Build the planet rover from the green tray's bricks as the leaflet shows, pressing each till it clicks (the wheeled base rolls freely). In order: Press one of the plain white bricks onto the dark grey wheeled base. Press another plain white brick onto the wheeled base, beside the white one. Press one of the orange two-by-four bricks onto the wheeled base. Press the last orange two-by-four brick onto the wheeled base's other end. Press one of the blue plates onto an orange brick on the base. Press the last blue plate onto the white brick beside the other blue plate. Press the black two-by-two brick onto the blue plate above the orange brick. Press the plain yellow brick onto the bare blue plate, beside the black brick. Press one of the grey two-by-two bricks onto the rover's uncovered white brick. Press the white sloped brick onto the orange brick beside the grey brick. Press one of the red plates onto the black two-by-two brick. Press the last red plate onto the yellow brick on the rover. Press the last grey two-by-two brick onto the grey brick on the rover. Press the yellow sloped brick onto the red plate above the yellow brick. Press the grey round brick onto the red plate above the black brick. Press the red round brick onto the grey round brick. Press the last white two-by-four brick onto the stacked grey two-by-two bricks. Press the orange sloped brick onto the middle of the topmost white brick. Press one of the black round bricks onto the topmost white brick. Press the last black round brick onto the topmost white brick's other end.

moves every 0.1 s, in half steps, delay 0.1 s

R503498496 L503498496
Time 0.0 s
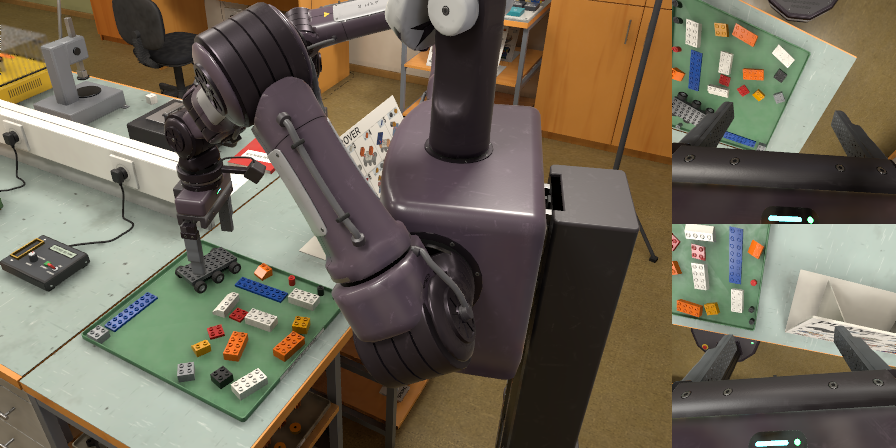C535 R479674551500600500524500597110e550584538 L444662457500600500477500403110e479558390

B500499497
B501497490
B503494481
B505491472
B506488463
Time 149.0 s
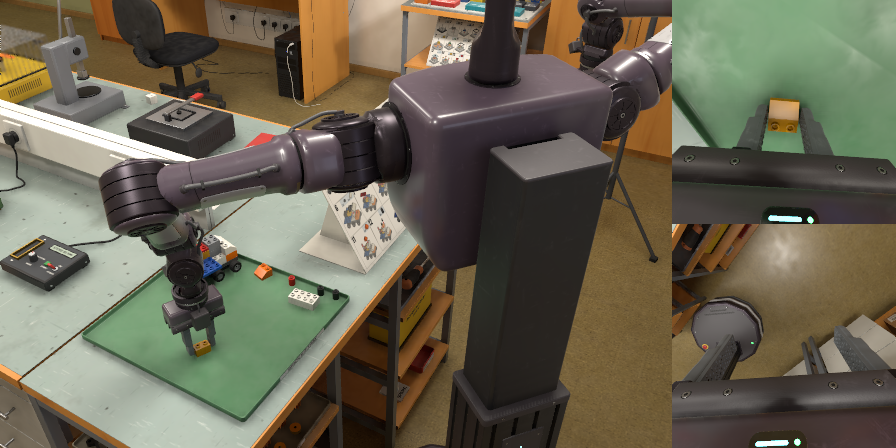C535 R640674588500600500595500532110e667584521 L423744482499600500584501554031e429619431

hold
hold
hold
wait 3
L500480509500492500500
L499460523500480500500
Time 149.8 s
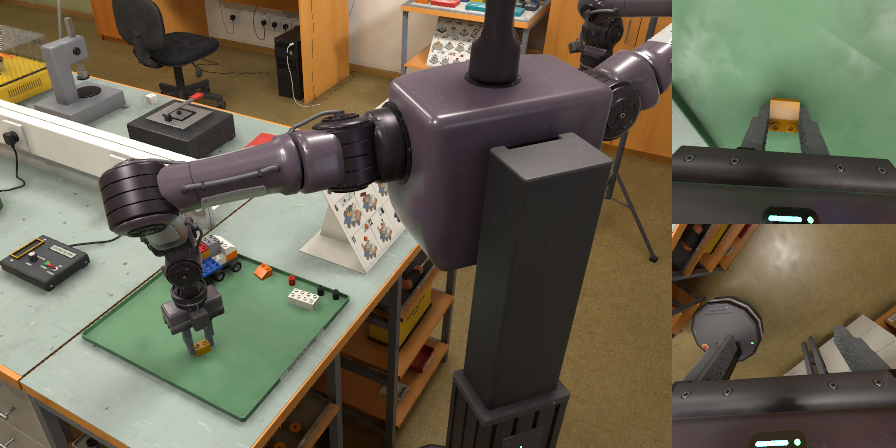C535 R640674588500600500595500532110e667584521 L423743483500600500583500555030e429619431

L495448550500456500500
L490446575500434500500
L486448591499424498500
L486452598499420498500
L486454598498418501500e483506579
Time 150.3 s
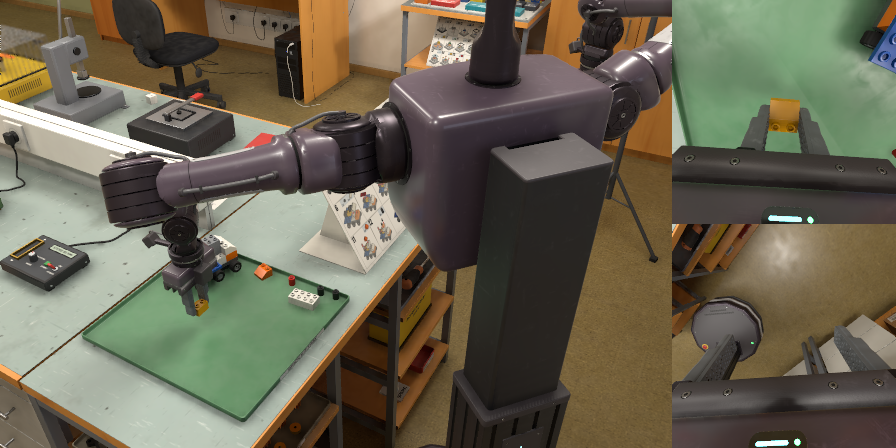C535 R640674588500600500595500532110e667584521 L420729501500600501543499590030e427620436

L487456597500416500500e487502583
L487458600500414500500
L487462600500416500500
L487466600501416502500
L489476591500422500500
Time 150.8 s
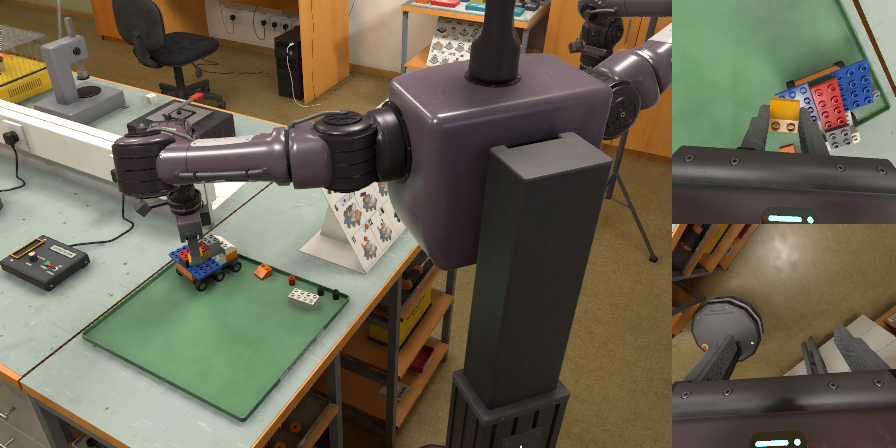C535 R640674588500600500595500532110e667584521 L415717532500600500457500590030e425622463

L491494565500442500500
L495510539501464502500
L497512515501482502500
L499508503
hold
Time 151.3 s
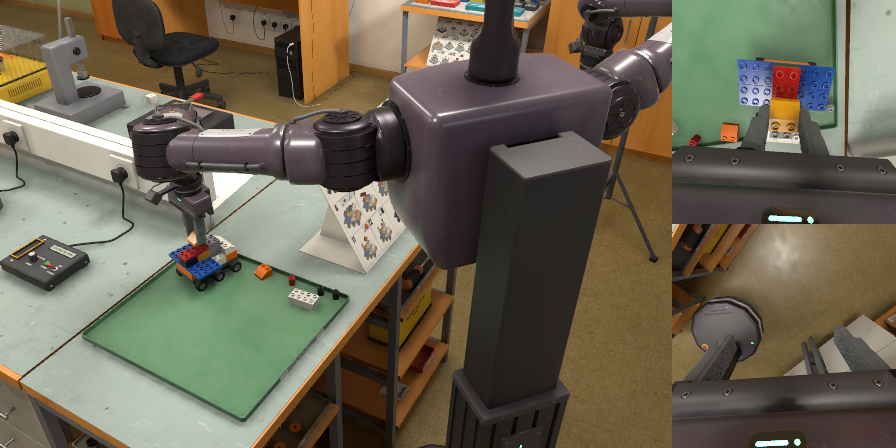C535 R640674588500600500595500532110e667584521 L414718543499600500431500572030e427624474

hold
hold
L502508499
L502514499
L502512499
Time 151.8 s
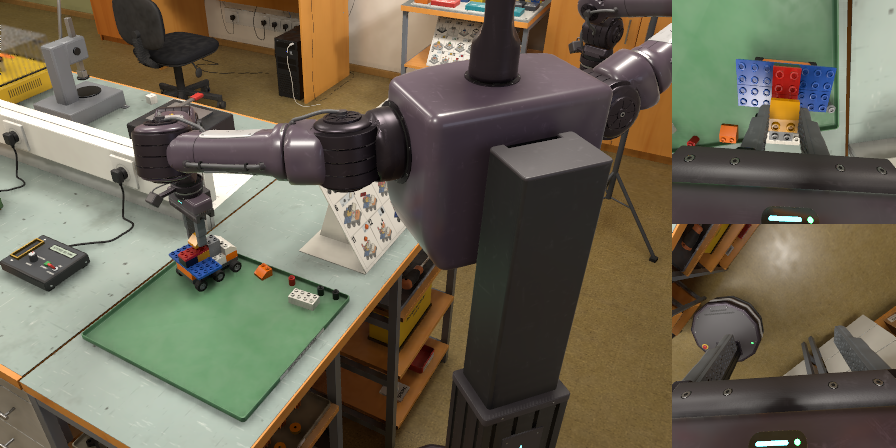C535 R640674588500600500595500532110e667584521 L414720543499600500431500573030e427625475

L501506497
L501504497
L501504497
L501508497
L500510496
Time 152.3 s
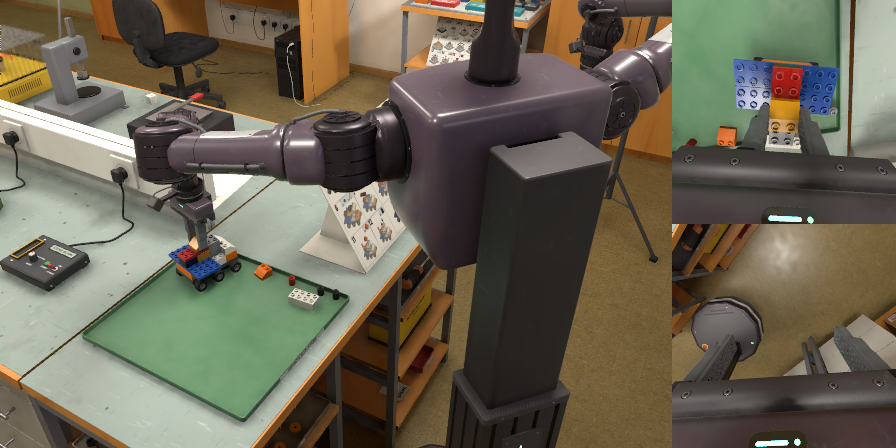C535 R640674588500600500595500532110e667584521 L414722543499600500431500573030e427626475

L500518496
L497524495
L496520493
L496520493500500500500
hold
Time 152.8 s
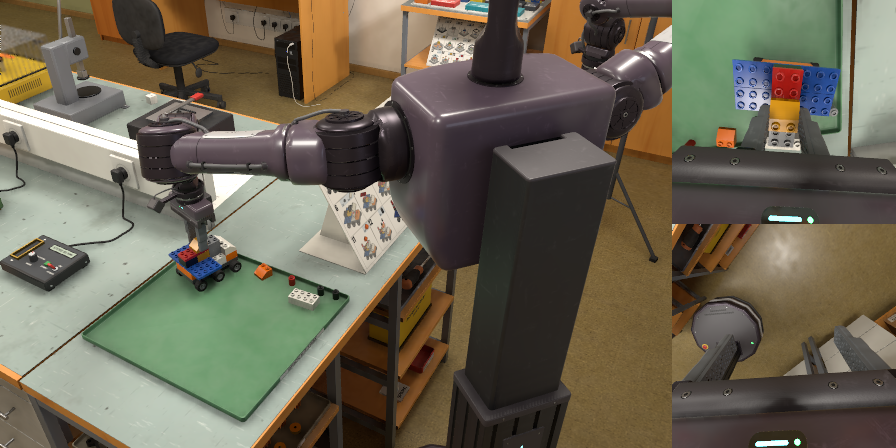C535 R640674588500600500595500532110e667584521 L414723543500600500431499573030e427626476

hold
L500510496
L501500497500500500510
L501498497500500500509
hold
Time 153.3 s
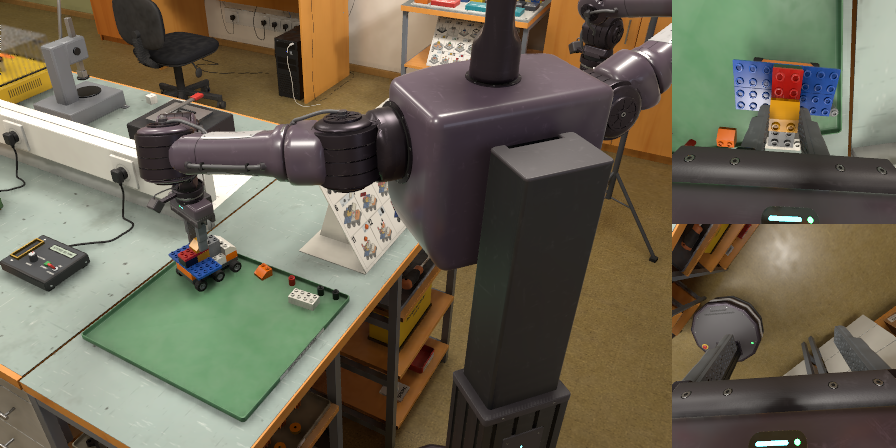C535 R640674588500600500595500532110e667584522 L414723543500600500431500573030e427626476

hold
hold
hold
hold
hold
L499474498e499486503
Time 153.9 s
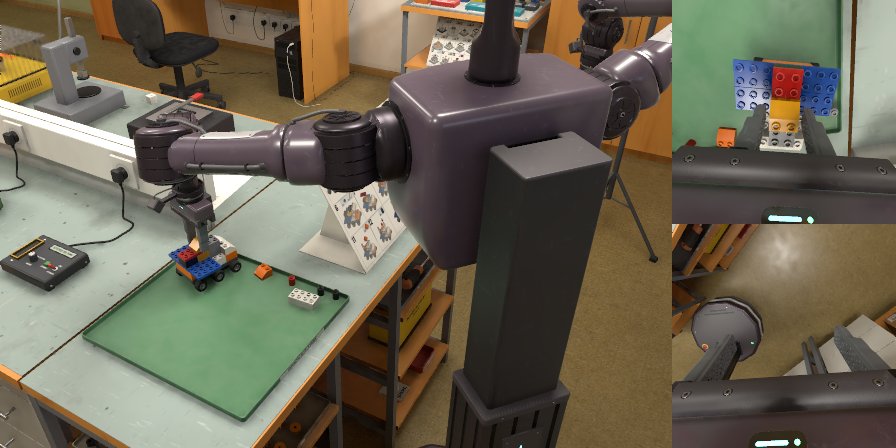C535 R640674588500600500595500532110e667584521 L414723543500600500431500573039e427626475

L499448498e496476502
L500428500500496500500e497466499
L498426505500488500489e499458507
L491458521500464500500e507468530
L481500537500438500500e514492556
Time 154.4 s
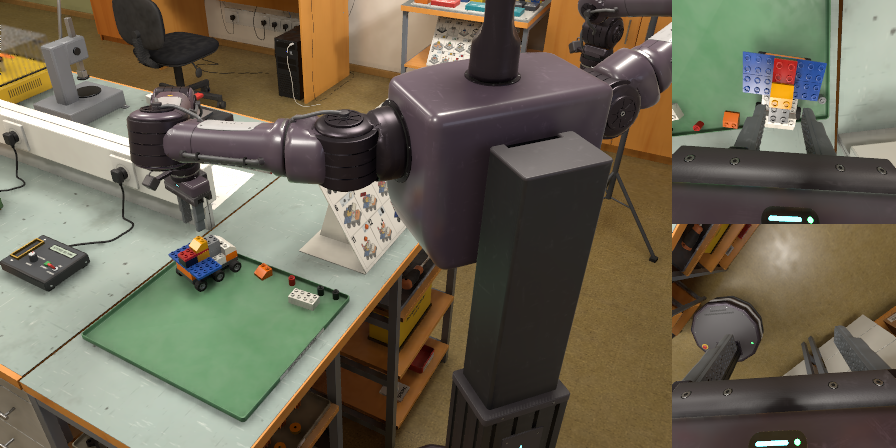C535 R640674588500600500595500532110e667584521 L413708545500600501426499567039e426618474

L476530549500422500500
L474548554500416500500
L473562552500414500500
L475570547502420499500
L484574533503440501500e565556586
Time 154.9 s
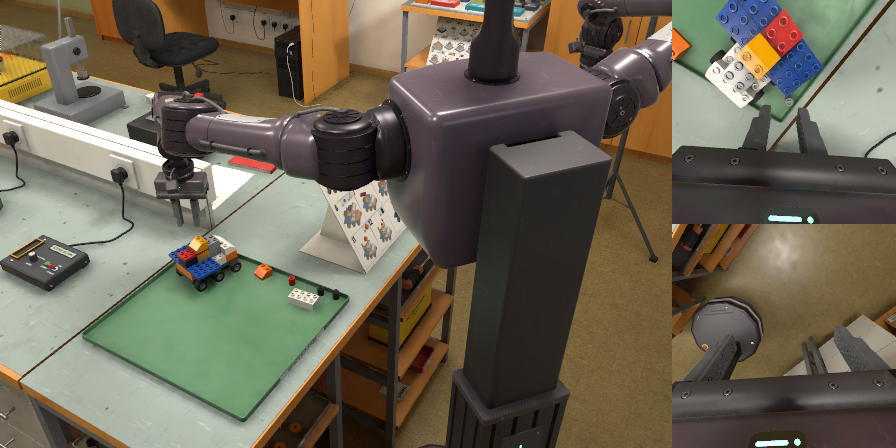C535 R640674588500600500595500532110e667584521 L406722560501600500401501490028e437627498

L490574519501462502500e580560580
L494560510501482502500e573556561
L499546503
L500524496
hold
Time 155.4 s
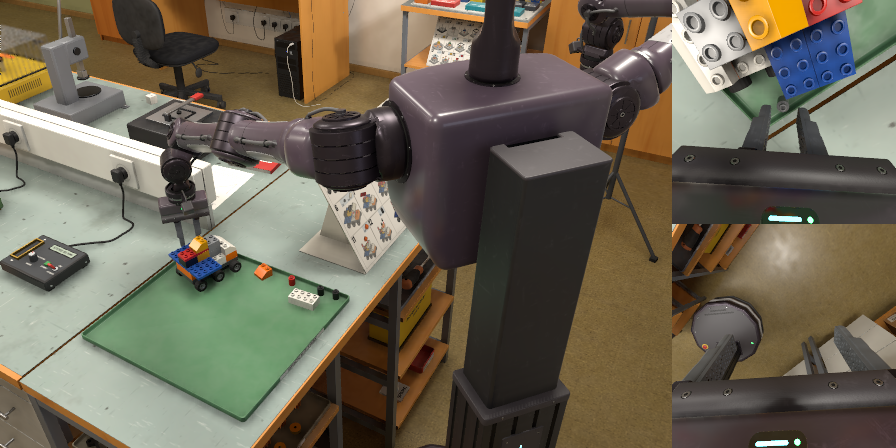C535 R640674588500600500595500532110e667584521 L404737563500600500404500472028e451638510

L501500493
hold
hold
hold
hold
L504506495
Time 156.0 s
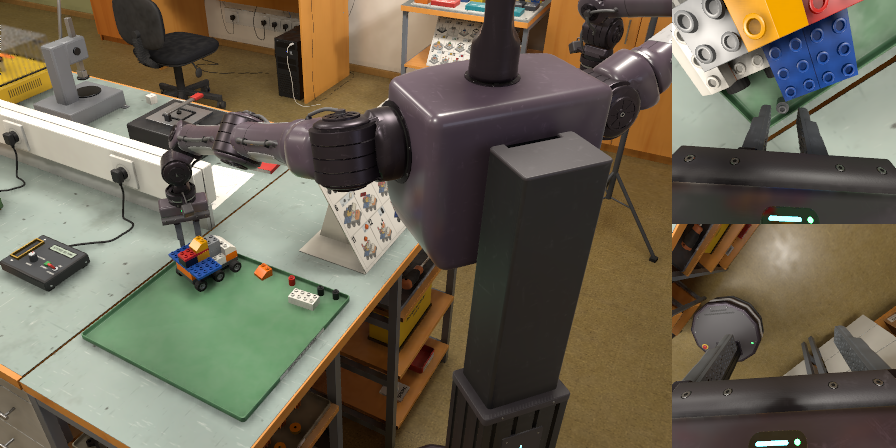C535 R640674588500600500595500532110e667584521 L404737564500600500404500472028e452640511

L504516495
L504520495
L504516495e504510500
L503508494
L502500495
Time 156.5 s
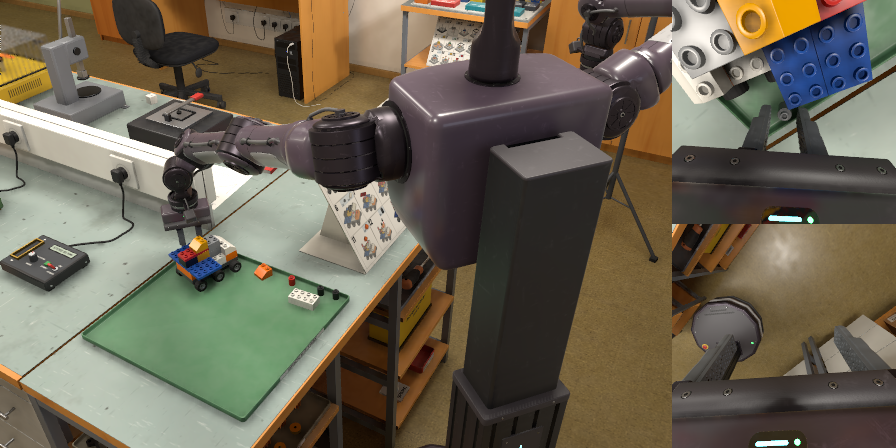C535 R640674588500600500595500532110e667584521 L404742564500600500404500472028e454643511

hold
L502498495500500500472
hold
hold
hold
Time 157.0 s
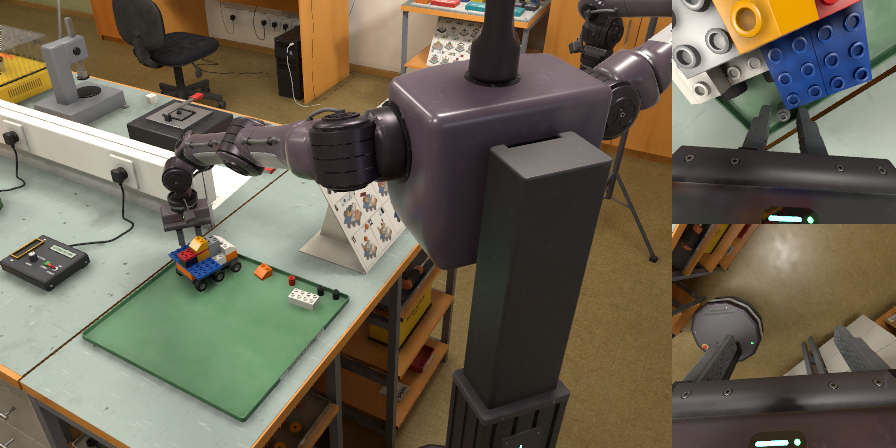C535 R640674588500600500595500532110e667584521 L404742564500600500404500472028e454643511

hold
hold
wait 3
L503478494
L503454494
L503430492
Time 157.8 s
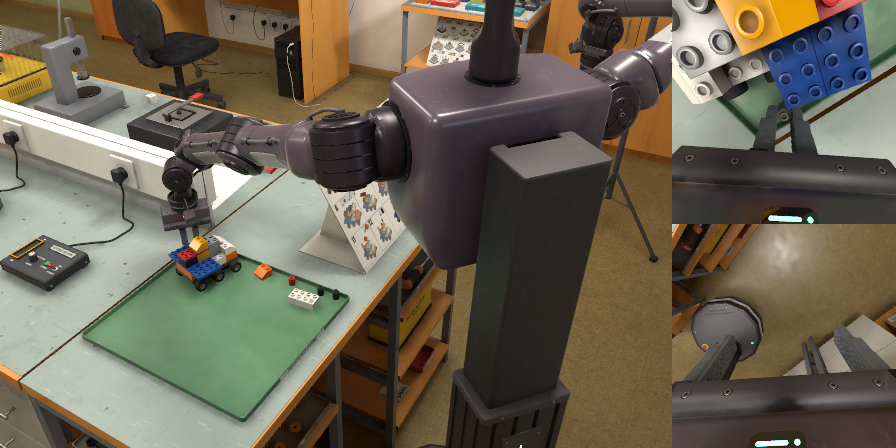C535 R640674588500600500595500532110e667584521 L404740564500600500404500472014e453642511

L504414487500500500500
L507412469
L509418452500502500500e432436423
L510426438499504498500e448444419
L512434428499504498500
